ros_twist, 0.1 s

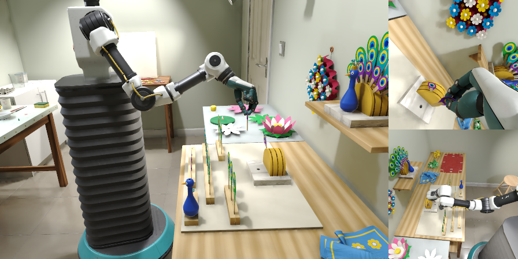R 538 -443 1014, -2 -43 -90, 98 -19 7, 0, tips 15 41 124, 24 52 125, 6 52 126, -10 43 55, -22 42 51. Base. Camera 128 -1397 1332, 19 92 -35, 97 -22 -4

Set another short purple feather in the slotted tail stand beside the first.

twist: {linear: {x: 0.143, y: -0.103, z: -0.102}, angular: {x: -0.18, y: -0.01, z: -0.02}}
gripper: {position: 0.000}
thumb: {thumb_x: 0.000, thumb_y: 0.000, thumb_z: 0.000}
index: {index_x: 0.000, index_y: 0.000, index_z: 0.000}
middle: {middle_x: 0.000, middle_y: 0.000, middle_z: 0.000}
ring: {ring_x: 0.000, ring_y: 0.000, ring_z: 0.000}
little: {little_x: 0.000, little_y: 0.000, little_z: 0.000}
cmd_vel: {linear: {x: 0.000, y: 0.000}, angular: {z: 0.00}}
